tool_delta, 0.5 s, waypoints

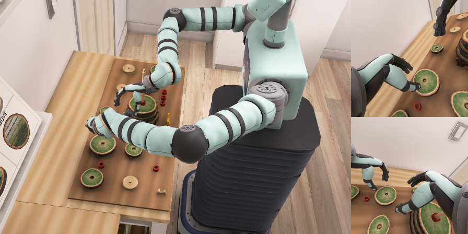R -80 907 897, -26 88 -39, -83 0 55, 66, tips 13 0 104, 20 78 105, 5 79 105. L -158 962 824, 15 96 22, 84 0 -55, 38, tips 13 -14 105, 18 -64 106, 4 -65 105. Base. Camera 1083, 7 72 69, 99 -10 0

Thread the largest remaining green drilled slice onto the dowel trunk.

R478530626490503518500t500500500i500500500m500500500 L444480552500497502501t500500500m500500500 B500500500
